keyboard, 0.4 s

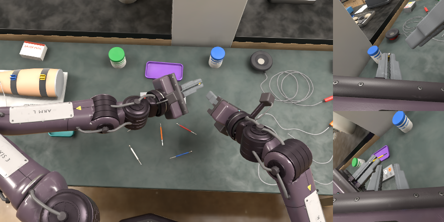R 132 806 326, -32 59 74, 76 62 -17, 22. L 88 818 374, 78 34 52, 35 46 -82, 3. Camera 945, 0 94 34, 100 0 0

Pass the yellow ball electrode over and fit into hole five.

R> a24 f13 s9 i8 q9 l11 L> a25 f8 w2 k12 q8 j1 x3
